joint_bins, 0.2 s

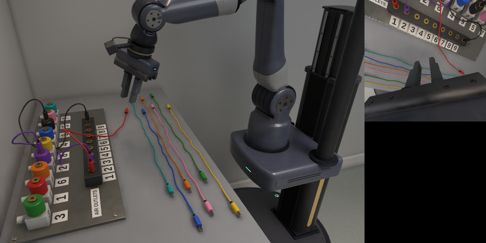R joints -5 19 78 -8 68 -33, 540 11 181, 28 -11 -95, 60 -75 26, 21. Torso joints 354. Base. Camera 625 751 498, -27 -84 -48, -95 31 0

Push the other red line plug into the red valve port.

135 138 123 107 142 96 48 128 128 128 128
